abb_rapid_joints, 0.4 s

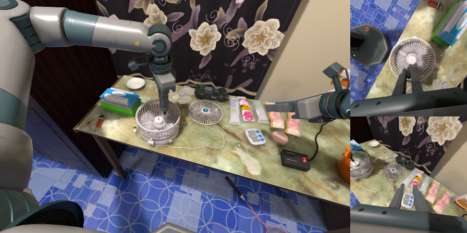R joints 79 59 -78 129 -120 59 40, 616 -187 214, 58 41 -71, 57 -82 0, 30. L joints 102 42 -105 113 -84 81 -161, 553 202 160, -1 0 -100, 77 64 0, 14. Torso joints 611. Base. Head 17 48. Camera 129 23 614, 63 20 -75, 30 -95 0
T_ROB_R: MoveAbsJ [79.2,59.4,-77.8,129.0,-119.9,59.1,40.3], vmax, fine, tool0;
T_ROB_R: g_MoveTo 30.2;
T_ROB_L: MoveAbsJ [102.4,42.0,-104.6,113.2,-83.8,80.8,-160.5], vmax, fine, tool0;
T_ROB_L: g_MoveTo 13.6;
Set_torso [611.3];
Set_base [0.0,0.0,0.0];
Set_head [17.4,48.1];

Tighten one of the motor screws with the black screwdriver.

T_ROB_R: MoveAbsJ [79.2,59.4,-77.7,129.1,-119.9,59.1,40.3], vmax, fine, tool0;
T_ROB_L: MoveAbsJ [103.5,42.0,-105.1,113.7,-83.5,80.6,-148.7], vmax, fine, tool0;
T_ROB_L: g_MoveTo 0.3;
